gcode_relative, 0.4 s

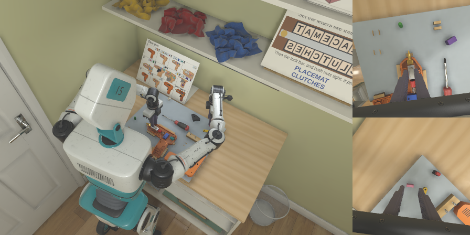R 615 -293 80, -1 0 -100, -91 -41 1, 40. L 442 9 76, 0 0 -100, 99 -16 0, 17. Base. Camera -360 -444 1342, 57 22 -79, 41 -91 4

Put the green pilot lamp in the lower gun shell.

T1 G91 G1 X1.0 Y-0.8 Z-0.8
T2 G91 G1 X6.8 Y82.7 Z2.8 A-0.3 B0.2 C7.2 S28.1
